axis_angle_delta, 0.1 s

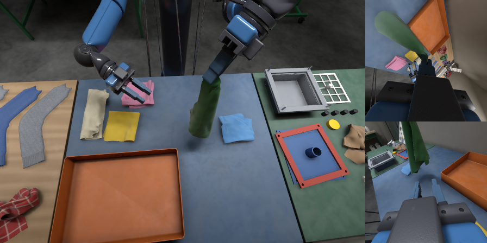R 432 -97 200, 45 83 -34, 88 -48 0, 30. L 492 93 395, 40 -50 -77, 59 -50 63, 2. Base. Camera 738 10 704, -39 5 -92, 0 100 6

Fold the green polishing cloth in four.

right position: 0.0 0.0 0.0
left position: 0.0 0.0 0.0; rotation: -0.57 0.13 0.81 0.1; gripper: 0.0
base: 0.0 0.0 0.0
